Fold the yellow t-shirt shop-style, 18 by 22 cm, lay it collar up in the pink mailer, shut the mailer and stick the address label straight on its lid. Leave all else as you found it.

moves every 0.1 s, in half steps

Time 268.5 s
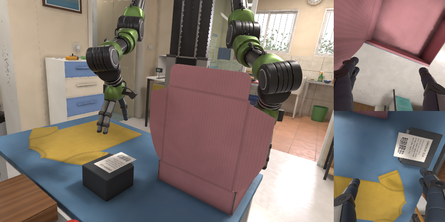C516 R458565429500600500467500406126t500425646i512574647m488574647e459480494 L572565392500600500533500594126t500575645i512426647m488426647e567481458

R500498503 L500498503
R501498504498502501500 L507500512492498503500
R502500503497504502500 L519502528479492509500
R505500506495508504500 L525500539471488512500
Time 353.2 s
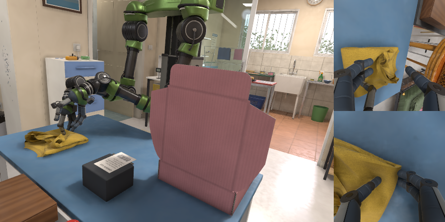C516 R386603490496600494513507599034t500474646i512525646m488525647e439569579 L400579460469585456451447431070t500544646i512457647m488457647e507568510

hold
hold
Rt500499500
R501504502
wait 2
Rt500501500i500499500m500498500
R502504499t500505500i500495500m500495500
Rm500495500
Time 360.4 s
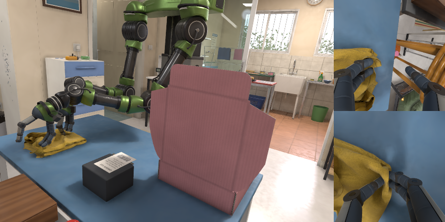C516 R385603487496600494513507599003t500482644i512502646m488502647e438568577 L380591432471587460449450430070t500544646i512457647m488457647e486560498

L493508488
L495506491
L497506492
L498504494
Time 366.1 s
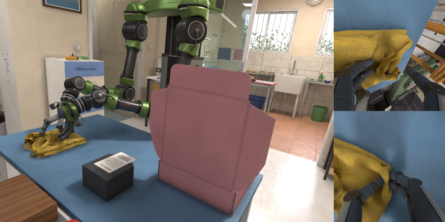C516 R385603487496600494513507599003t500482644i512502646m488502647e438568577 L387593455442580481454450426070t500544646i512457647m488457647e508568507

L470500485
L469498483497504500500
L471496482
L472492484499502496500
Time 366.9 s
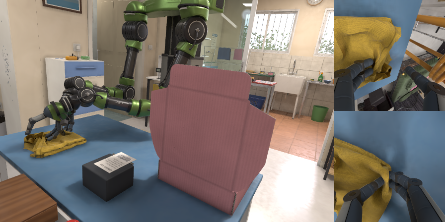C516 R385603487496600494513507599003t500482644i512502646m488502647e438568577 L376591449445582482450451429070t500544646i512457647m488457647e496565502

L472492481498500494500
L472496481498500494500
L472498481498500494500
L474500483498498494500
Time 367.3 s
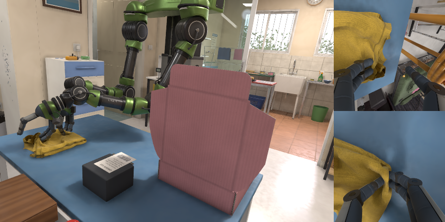C516 R385603487496600494513507599003t500482644i512502646m488502647e438568577 L372591446448583482448452429070t500544646i512457647m488457647e490562499

L475500484498498494500
L479502486498498494500
L482502486
L483504488498500497500
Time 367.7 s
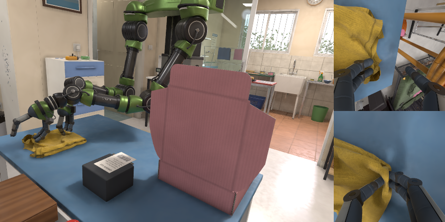C516 R385603487496600494513507599003t500482644i512502646m488502647e438568577 L367591443451585480447453429070t500544646i512457647m488457647e484559497

L486506488498500497500
L487508490
L488506491499498498500
L491508495499498498500
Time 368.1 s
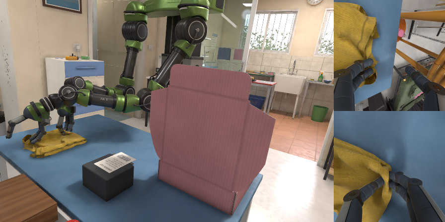C516 R385603487496600494513507599003t500482644i512502646m488502647e438568577 L365592441453586479446453430070t500544646i512457647m488457647e481558496

L492504496
L495504497499500498500
L499500498
hold
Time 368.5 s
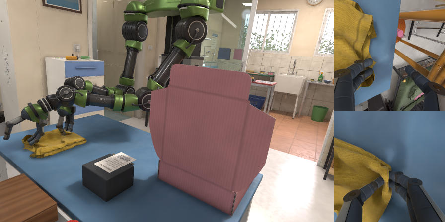C516 R385603487496600494513507599003t500482644i512502646m488502647e438568577 L363593440454586478446453430070t500544646i512457647m488457647e480556496

hold
L506490501t500496500i500504500m500504500
L507478499t500495500i500505500m500505500
L510464500i500505500m500505500
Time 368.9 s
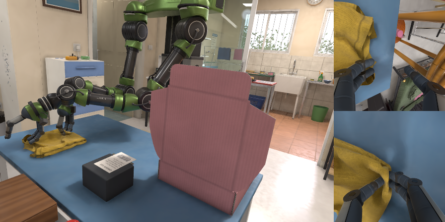C516 R385603487496600494513507599003t500482644i512502646m488502647e438568577 L364591440454586478446453430063t500540646i512460647m488461647e480557496

L514456502t500495500i500505500m500505500
L521456504500498497500t500499500i500501500m500501500
L527462505499498496500t500490498i500507499m500507499
L532468508499496493500t500498500i500503500m500503500
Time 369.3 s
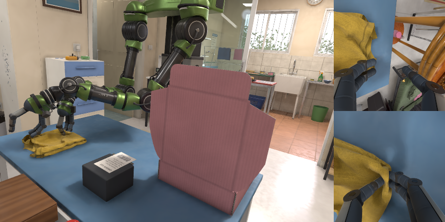C516 R385603487496600494513507599003t500482644i512502646m488502647e438568577 L368584441455587478446454429052t500534645i512465646m488465646e482558496

L535474513500494490500t500490498i500508499m500508499
L541478516501494489500t500502501i500499501m500499501
L546480520500494487500i500499500
L551484523502494486500
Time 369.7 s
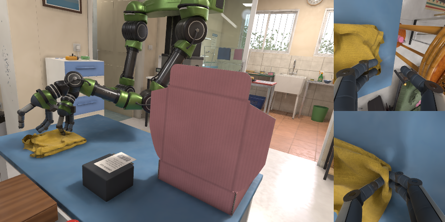C516 R385603487496600494513507599003t500482644i512502646m488502647e438568577 L375581443462589476446458427051t500534646i512467647m488466647e484559498

L555486528502492486500m500499500
L560488532500492487500i500499500
L564490536500494487500
L564492536500494487500
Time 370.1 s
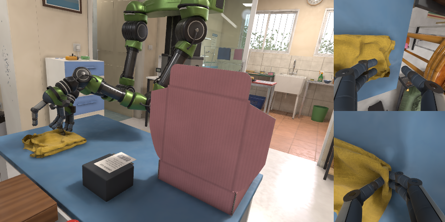C516 R385603487496600494513507599003t500482644i512502646m488502647e438568577 L386579449470592475446462425052t500535646i512466646m488466647e489562501

L560494534501494489500
L549496530501496492500
L540500525501496494500
L524498514
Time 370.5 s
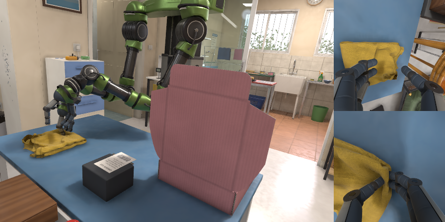C516 R385603487496600494513507599003t500482644i512502646m488502647e438568577 L394578454475593475446465423052t500535646i512466646m488466647e494564504

L512500506500498497500
hold
hold
hold
L506498508502500499500t500495500i500505500m500505500
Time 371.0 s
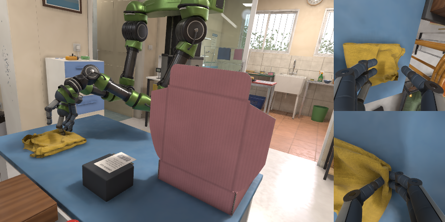C516 R385603487496600494513507599003t500483644i512502646m488502647e438568577 L395578454476594475446466423052t500535646i512466646m488466647e495565504

L511500514503502498500
L516500523503502495500t500495500m500505500
L519502528503502495500t500494500i500505500m500506500
L524506534505500493500i500505500
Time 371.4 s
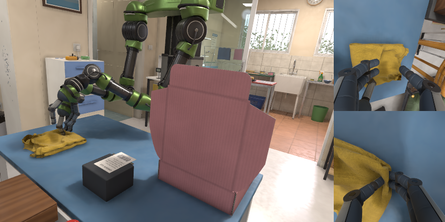C516 R385603487496600494513507599003t500483644i512502646m488502647e438568577 L397579458478595477445468423041t500529646i512471646m488471647e496565505

L527510537507502492500t500495499i500503500m500504499
L528514539507502489500t500488496i500509498m500510497
L528516539509502488500t500500499i500501500m500501500
L526518536509502488500t500503501
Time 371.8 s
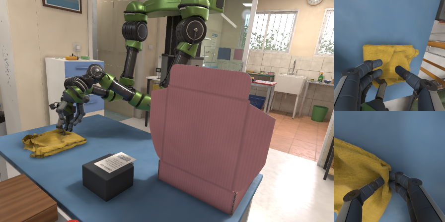C516 R385603487496600494513507599003t500483644i512502646m488502647e438568577 L401580463482596480443473422026t500521644i512477646m488478645e498566507

L523520533509502488500
L519522528509502488500
L519524524508502491500m500499500
L515526519508502491500
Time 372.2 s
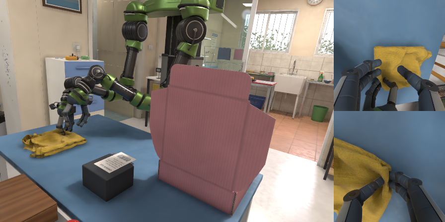C516 R385603487496600494513507599003t500483644i512502646m488502647e438568577 L405585469489598486440482422034t500526646i512475646m488476647e500566507

L514528517507502492500
L510530515507502492500
L509534511506502495500
L507540509506500495500
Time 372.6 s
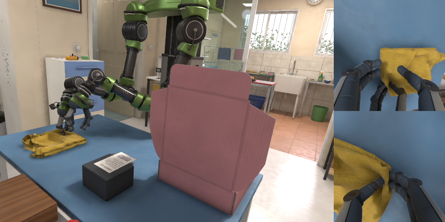C516 R385603487496600494513507599003t500483644i512502646m488502647e438568577 L407590472493599490439488422034t500526646i512475646m488475647e501567508

L508542507505500496500
L505542506505502496500
L505538506
L502530503
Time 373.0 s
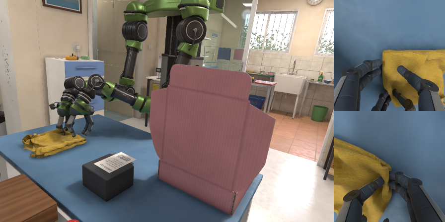C516 R385603487496600494513507599003t500483644i512502646m488502647e438568577 L408598473496600493438492422034t500526646i512475646m488475647e503567508

L501522502502500499500
L503514500
hold
hold
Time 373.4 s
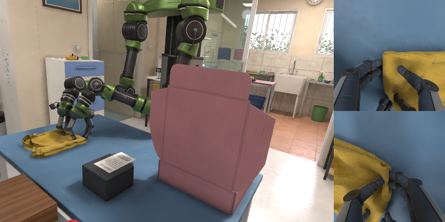C516 R385603487496600494513507599003t500483644i512502646m488502647e438568577 L408601473496600494438493422034t500526646i512475646m488475647e503567508

hold
hold
L500502500
L500504500
L500506500
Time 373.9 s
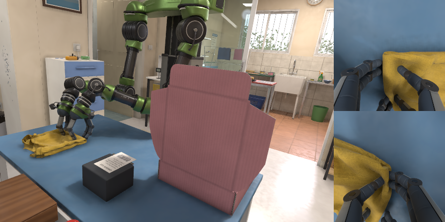C516 R385603487496600494513507599003t500483644i512502646m488502647e438568577 L408601473496600494438493422034t500526646i512475646m488475647e503567508

L500506500
L500508500
L501508502
L501508502
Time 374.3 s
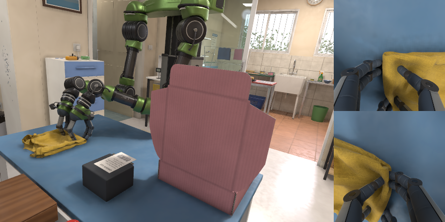C516 R385603487496600494513507599003t500483644i512502646m488502647e438568577 L408603473496600494438493422034t500526646i512475646m488475647e503567508

L501506502
L502506499
hold
Lt500501500
L501504502
hold
L501506502
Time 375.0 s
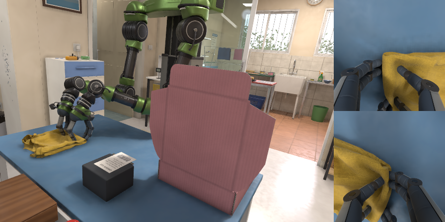C516 R385603487496600494513507599003t500483644i512502646m488502647e438568577 L408603473496600494438492422033t500525645i512475646m488475647e504567508

Lt500502501
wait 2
Lt500497501i500504500m500505500
L502504499t500496500
L500504497t500496500i500504500m500505500
L499504498t500495500i500504500m500505500
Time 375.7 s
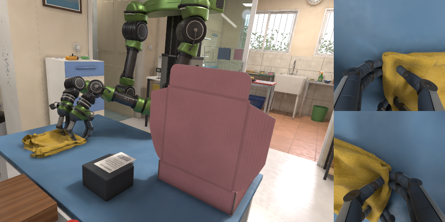C516 R385603487496600494513507599003t500483644i512502646m488502647e438568577 L408603473496600493438492422028t500524645i512478646m488479647e503567508

L499506498i500505500m500505500
L499506498t500495500m500505500
L500506497t500495500i500505500m500505500
L500504497t500501500i500505500m500505500
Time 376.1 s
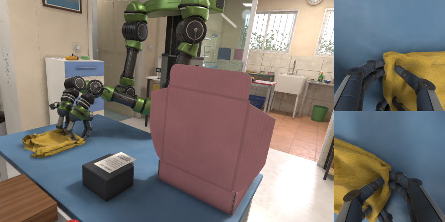C516 R385603487496600494513507599003t500483644i512502646m488502647e438568577 L407603472496600493438492422020t500520645i512482647m488484647e503567508

L500506497t500501500i500505500m500506500
L499506496i500506500m500506500
Li500506500m500506500
L499504496i500506499m500506499
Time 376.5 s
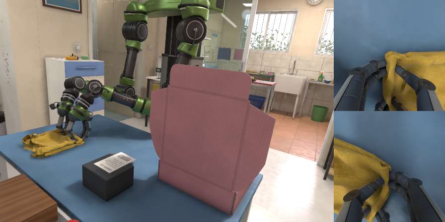C516 R385603487496600494513507599003t500483644i512502646m488502647e438568577 L407603472496600494438492422015t500520645i512487647m488489647e502567508

L499504496i500506499m500507499
Li500506499m500507499
L500506497
Li500505500m500506499
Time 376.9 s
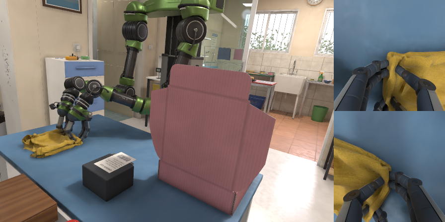C516 R385603487496600494513507599003t500483644i512502646m488502647e438568577 L406603471496600494438493422011t500521645i512492647m488494647e502567507

Li500505500m500506499
Li500506499
Li500507499
Lt500493498i500507497m500507497
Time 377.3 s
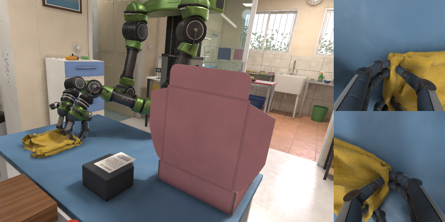C516 R385603487496600494513507599003t500483644i512502646m488502647e438568577 L406603471496600494438492422009t500521645i512495647m488496647e502567507

Lt500480492i500515492m500516491
Lt500470485i500522487m500524486
Lt500470484i500523486m500524485
hold
Li500522487
hold
R501500502 L503500500
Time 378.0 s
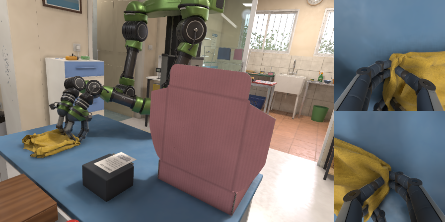C516 R385603487496600494513507599003t500483644i512502646m488502647e438568577 L406603471496600494438493422003t500518644i512498646m488499646e502567507

R501492502e500490500 L503492500e500490500
R501482502e500478500 L501482502e500478500
R501470502e500466500 L501470502e500466500
R501458502e500456500 L501458502e499456498
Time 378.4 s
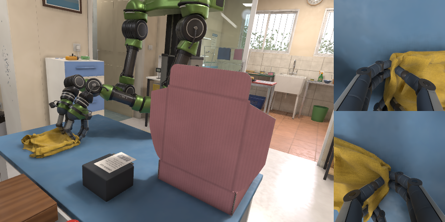C516 R385600487496600494513506599002t500483644i512502646m488502647e438565577 L406601471496600494438493422003t500518644i512498646m488499646e502564507

R501448502e499450498 L503448500e499450498
R501438502e499446498 L503438500e499446498
R503434500e498446497 L503434500e496446498
R502438499e498448497 L500438500e496446498
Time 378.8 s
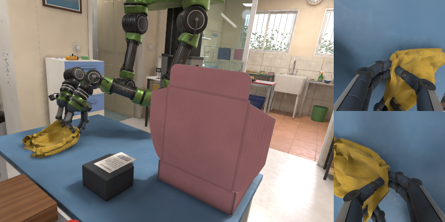C516 R385591487496600494513506599002t500483644i512502646m488502647e438556577 L407591471496600494438493422003t500518644i512498646m488499646e502555507

R502444499e499448498 L500444500e497448500
R500448500e499448498 L501448502e499448498
R501448502e500448500 L501448502e500448500
R501446502e500448500 L501446502e499448498
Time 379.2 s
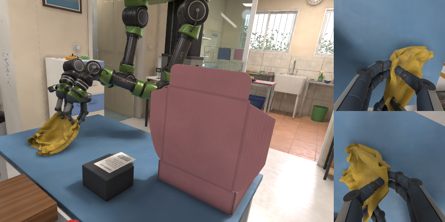C516 R385581487496600494513506599002t500483644i512502646m488502647e438547576 L406581471496600494438493422003t500518644i512498646m488499646e501546507

R501446502e500448500 L503448500e499448498
R501446502e500448500 L503446500e499448498
R501448502e500448500 L503448500e500448500
R503450500e500448500 L501450502e500448500
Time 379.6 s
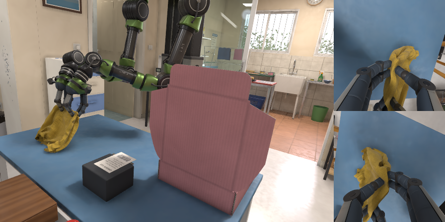C516 R385572487496600494513506599002t500483644i512502646m488502647e438538576 L406572471496600494438493422003t500518644i512498646m488499646e501537507

R503448500e500448500 L501448502e499448498
R503448500e500448500 L501450502e499448498
R501446502e499448498 L501446502e499448498
R501448502e499448498 L503448500e499448498
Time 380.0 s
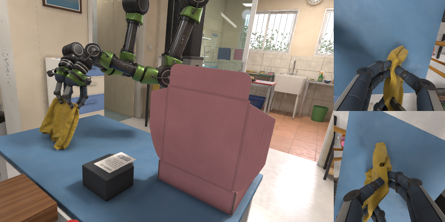C516 R385563487496600494513506599002t500483644i512502646m488502647e438529577 L406563471496600494438493422003t500518644i512498646m488499646e502528507

R501448502e499448498 L503446500e499448498
R501446502e499448498 L503448500e499448498
R503446500e499448498 L501448502e499448498
R503448500e499448498 L501448502e499448498
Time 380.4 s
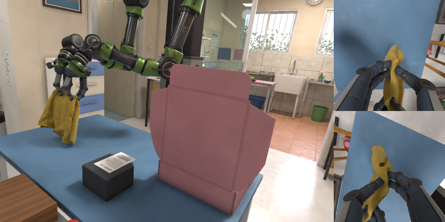C516 R385554487496600494513506599002t500483644i512502646m488502647e438520577 L406554471496600494438493422003t500518644i512498646m488499646e502519507

R503446500e499448498 L501446502e499448498
R501446502e499448498 L501446502e499448498
R501448502e499448498 L503448500e499448498
R501450502e500448500 L503450500e499448498
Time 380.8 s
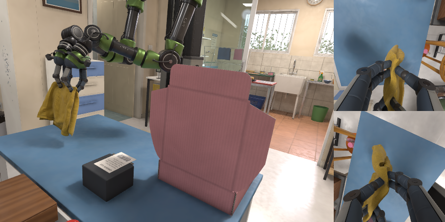C516 R385546487496600494513506599002t500483644i512502646m488502647e438511577 L406546471496600494438493422003t500518644i512498646m488499646e502510507

R501448502e500448500 L503448500e499448498
R501450502e500448500 L501450502e499448498
R503456500e500448500 L501456502e500448500
R503466500e501456502 L501466502e500456500
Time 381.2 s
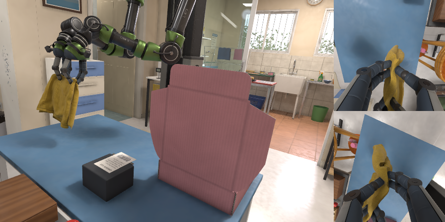C516 R385536487496600494513506599002t500483644i512502646m488502647e438502577 L406537471496600494438493422003t500518644i512498646m488499646e502501507

R503476500e500470500 L503476500e500470500
hold
hold
hold
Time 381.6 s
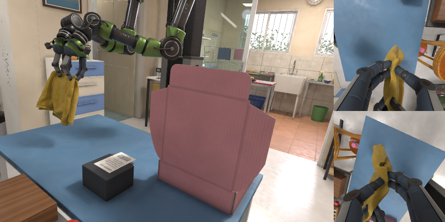C516 R385534487496600494513506599002t500483644i512502646m488502647e438498577 L406534471496600494438493422003t500518644i512498646m488499646e502497507

hold
hold
hold
hold
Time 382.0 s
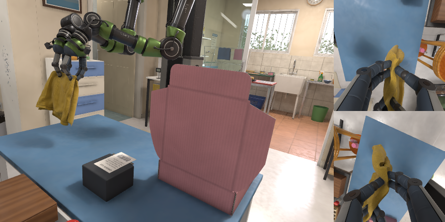C516 R385534487496600494513506599002t500483644i512502646m488502647e438498577 L406534471496600494438493422003t500518644i512498646m488499646e502497507

hold
L501498502
hold
hold
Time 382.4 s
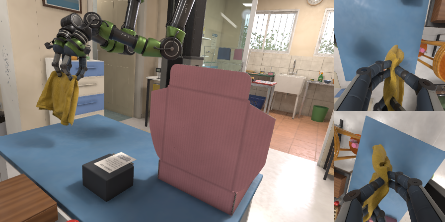C516 R385534487496600494513506599002t500483644i512502646m488502647e438498577 L406534471496600494438493422003t500518644i512498646m488499646e502497507

hold
R504498505 L505498506
R507498509 L509498511
R512498516 L512498516503500500500
R515496519 L515496519
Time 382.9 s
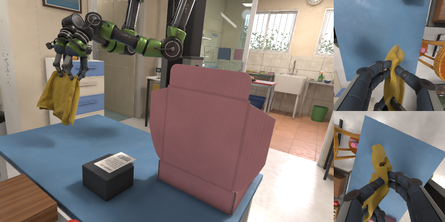C516 R386534488496600494513506599002t500483644i512502646m488502647e439499578 L407534473496600495438494422003t500518644i512498646m488499646e503497508

R519496524502502499500 L517496522
R520496525 L521496527502500499500
R521498530 L523498530
R522498531503500500500 L525498531
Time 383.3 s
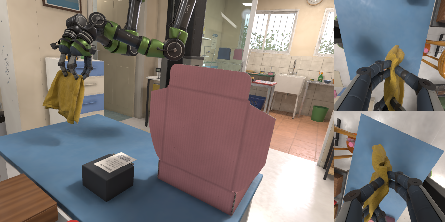C516 R389533493497600495514505599002t500483644i512502646m488502647e441499582 L411534477497600496438495422003t500518644i512498646m488499646e506498509

R523498533 L525496531502500499500
R526498533 L526496533
R525498531502500499500 L526496533503498498500
R523498533 L525498531
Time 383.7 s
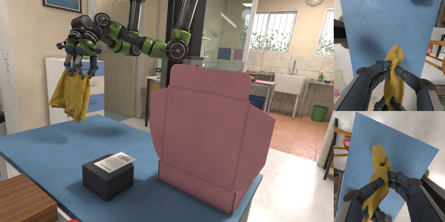C516 R393533498497600496514504599002t500483644i512502646m488502647e445500586 L414533482498600497438496422003t500518644i512498646m488499646e510499510

R523496533503502498500 L523498533
R524498534 L523498533502500499500
R525498531 L524496534
R526498533502500499500 L526496533503500498500
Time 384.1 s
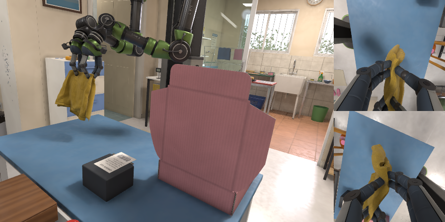C516 R397533503498600498515503599002t500483644i512502646m488502647e448500591 L418533488498600498438497421003t500518644i512498646m488499646e513500512

R525498531502500499500 L526498533
R523498533503500498500 L525496531
R522498531 L525498531503500500500
R521498530 L522498528503498500500
